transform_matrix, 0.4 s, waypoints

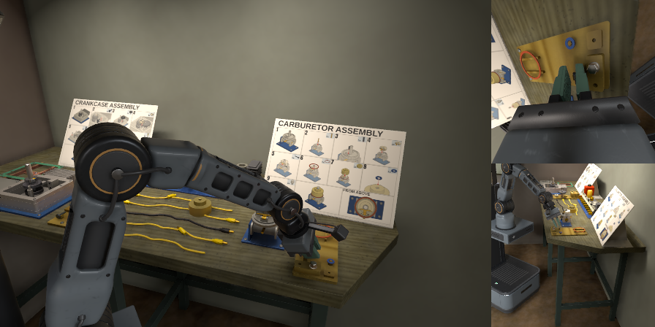R 561 -26 50, 55 -3 -84, -68 -61 -42, 12. Base. Camera 92 -457 514, 50 78 -37, 85 -53 2
matrix: 0.494 -0.676 0.547 0.561 -0.796 -0.605 -0.029 -0.026 0.351 -0.421 -0.836 0.050; gripper: 0.012
base: 0.000 0.000 0.000

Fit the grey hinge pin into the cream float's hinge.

matrix: 0.486 -0.681 0.547 0.574 -0.800 -0.599 -0.034 -0.027 0.351 -0.421 -0.836 0.033
base: 0.000 0.000 0.001
